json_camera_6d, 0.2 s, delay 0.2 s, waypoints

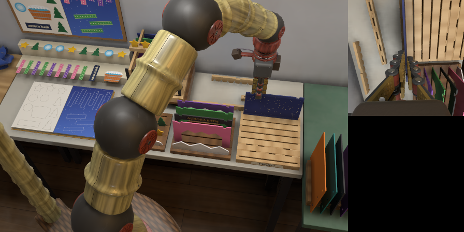R 273 -74 1314, 7 59 80, -19 80 -57, 2. Base. Camera 1172, -6 -59 -81
{"arm": {"position": [0.273, -0.074, 1.314], "rotation": [0.979, 0.110, -0.169, -0.188, 0.800, -0.569], "gripper": 0.002}, "base": [0.000, 0.000, 0.000]}

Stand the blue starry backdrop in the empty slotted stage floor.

{"arm": {"position": [0.275, -0.070, 1.320], "rotation": [0.980, 0.113, -0.165, -0.188, 0.800, -0.570], "gripper": 0.000}, "base": [0.001, 0.000, 0.000]}
